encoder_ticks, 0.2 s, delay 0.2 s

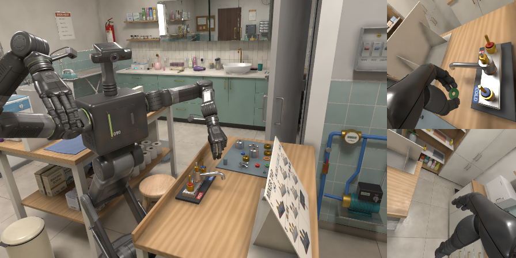R joints 139 65 -83 100 -82 106 -144, 367 -342 465, 0 0 -100, 100 0 0, 96, tips 15 -12 123, 21 106 124, 4 106 125, -13 107 122, -28 104 102. L joints 105 78 -108 126 73 -46 24, 411 257 123, 6 -2 -100, -85 52 -6, 20, tips 15 -30 124, 24 -64 126, 6 -65 125, -10 -42 56, -22 -42 51. Torso joints 328. Base. Camera 1116 -592 703, -65 66 -37, 72 69 -4
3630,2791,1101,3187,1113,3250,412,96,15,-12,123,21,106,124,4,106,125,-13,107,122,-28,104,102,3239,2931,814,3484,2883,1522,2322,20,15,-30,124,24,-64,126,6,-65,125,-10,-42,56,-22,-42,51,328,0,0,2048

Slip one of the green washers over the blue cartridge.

3630,2791,1101,3187,1113,3250,412,96,15,-12,123,21,106,124,4,106,125,-13,107,122,-28,104,102,3251,2912,846,3598,2832,1453,2465,5,16,-39,122,23,-59,125,6,-62,123,-10,-42,56,-21,-42,51,328,0,0,2048
